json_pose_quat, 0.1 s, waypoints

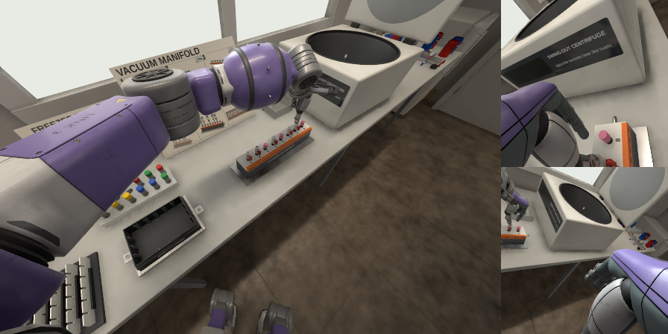R 358 -352 1114, 0 0 -100, 100 0 0, 96, tips 15 -12 123, 21 106 124, 4 106 125, -13 107 122. L 677 -49 878, 0 0 -100, -98 19 0, 13, tips 15 -27 124, 15 -66 126, 6 -44 74, -10 -40 66. Base. Head 12 54. Camera 174 15 1244, 57 12 -81, 21 -98 0
{"right": {"position": [0.358, -0.352, 1.114], "rotation": [0.000, 0.707, 0.707, 0.000], "gripper": 0.096, "thumb": [0.015, -0.012, 0.123], "index": [0.021, 0.106, 0.124], "middle": [0.004, 0.106, 0.125], "ring": [-0.013, 0.107, 0.122]}, "left": {"position": [0.677, -0.049, 0.878], "rotation": [0.001, -0.634, 0.773, -0.001], "gripper": 0.013, "thumb": [0.015, -0.027, 0.124], "index": [0.015, -0.066, 0.126], "middle": [0.006, -0.044, 0.074], "ring": [-0.010, -0.040, 0.066]}, "base": [0.000, 0.000, 0.000], "head": [0.208, 0.948]}

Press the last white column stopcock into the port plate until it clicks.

{"right": {"position": [0.359, -0.352, 1.114]}, "left": {"position": [0.681, -0.050, 0.878], "rotation": [0.002, -0.634, 0.773, -0.002], "index": [0.015, -0.065, 0.126], "middle": [0.007, -0.044, 0.073], "ring": [-0.010, -0.040, 0.064]}, "head": [0.211, 0.947]}
